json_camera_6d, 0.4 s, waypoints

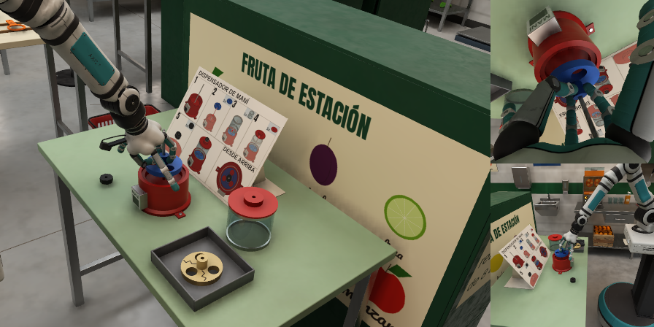R -234 -6 1286, 20 56 80, 63 -70 33, 22, tips 0 2 137, 112 -36 129, 18 20 149, -18 21 149, -112 -36 130. Camera 843, 9 -84 -54
{"arm": {"position": [-0.234, -0.006, 1.286], "rotation": [-0.747, -0.442, 0.496, 0.634, -0.698, 0.333], "gripper": 0.022, "thumb": [0.000, 0.002, 0.137], "index": [0.112, -0.036, 0.129], "middle": [0.018, 0.020, 0.149], "ring": [-0.018, 0.021, 0.149], "little": [-0.112, -0.036, 0.130]}}

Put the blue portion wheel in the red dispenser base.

{"arm": {"position": [-0.237, 0.021, 1.302], "rotation": [-0.747, -0.442, 0.496, 0.634, -0.699, 0.331], "gripper": 0.007, "thumb": [0.000, 0.002, 0.137], "index": [0.112, -0.036, 0.129], "middle": [0.011, 0.020, 0.147], "ring": [-0.011, 0.018, 0.147], "little": [-0.112, -0.036, 0.130]}}
